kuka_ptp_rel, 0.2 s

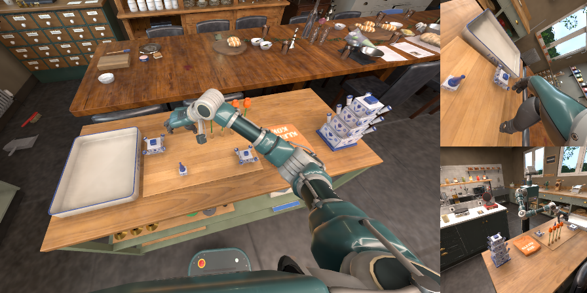R joints 52 17 -54 94 56 -65 -34, 567 111 157, 35 5 -93, 8 99 9, 80, tips 15 -1 125, 23 94 126, 6 94 125, -10 40 66, -21 39 59. Torso joints 769. Base. Camera 127 -7 641, 59 -4 -81, -7 -100 0

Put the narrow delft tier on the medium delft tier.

PTP_REL {A1 1.83, A2 -6.55, A3 -2.26, A4 -8.35, A5 1.36, A6 2.02, A7 -5.32}
GRIP(80.1)
